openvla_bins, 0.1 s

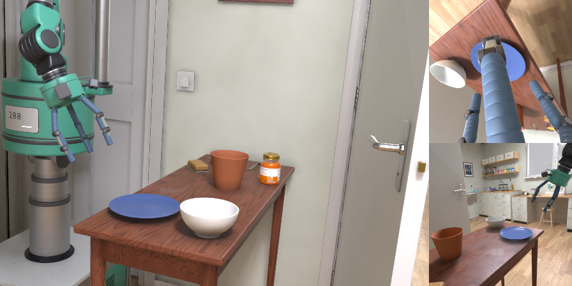R -327 19 1206, 40 91 13, -90 36 26, 104. Camera 1198, 7 -98 -20

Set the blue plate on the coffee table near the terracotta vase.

132 138 133 126 128 114 207
